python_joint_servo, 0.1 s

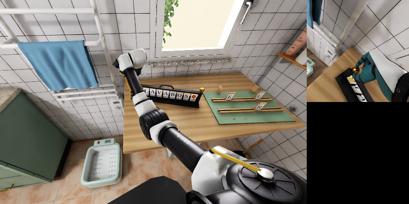R joints 57 -3 65 -8 -83 8, 695 -219 124, 0 0 -100, 99 -13 0, 12, tips 12 28 125, 16 64 125, 7 45 69, -10 42 61, -22 41 56. Torso joints 328. Base. Camera 91 -40 570, 62 -33 -72, -45 -89 2
arm.servo_j([1.003, -0.053, 1.138, -0.135, -1.449, 0.133])
arm.gripper.move(0.012)
arm.move_thumb(0.012, 0.028, 0.125)
arm.move_index(0.016, 0.064, 0.125)
arm.move_middle(0.007, 0.045, 0.069)
arm.move_ring(-0.010, 0.042, 0.061)
arm.move_little(-0.022, 0.041, 0.056)
torso.move(0.328)
base.move(0.000, 0.000, 0.000)

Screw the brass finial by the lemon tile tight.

arm.servo_j([1.004, -0.054, 1.137, -0.137, -1.450, 0.135])
arm.gripper.move(0.017)
arm.move_thumb(0.015, 0.025, 0.125)
arm.move_index(0.015, 0.069, 0.125)
arm.move_little(-0.021, 0.041, 0.055)
base.move(0.000, 0.000, 0.001)
